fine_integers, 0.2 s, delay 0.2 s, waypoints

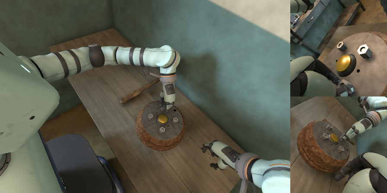R 487 -239 172, 0 0 -100, 28 96 0, 19, tips 13 17 105, 13 62 105, 5 36 62. L 528 0 119, -1 -1 -100, 34 94 -1, 0, tips 25 -34 102, 12 -56 106, 5 -38 53. Base. Camera 233 -165 632, 41 40 -82, 78 -61 10
48731,-23945,17164,-4485,-31080,76,1942,1290,1718,10470,1268,6206,10539,507,3633,6198,52780,-33,11929,-5442,-30901,114,15,2465,-3412,10171,1215,-5580,10571,543,-3794,5274,0,0,0

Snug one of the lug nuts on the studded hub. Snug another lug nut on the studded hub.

48481,-23791,17342,-4497,-31137,70,1916,1324,1650,10463,1251,6194,10543,502,3662,6216,51991,-276,12115,-3626,-31146,11,362,2343,-3091,10250,1218,-5786,10593,542,-3799,5268,7,7,-1
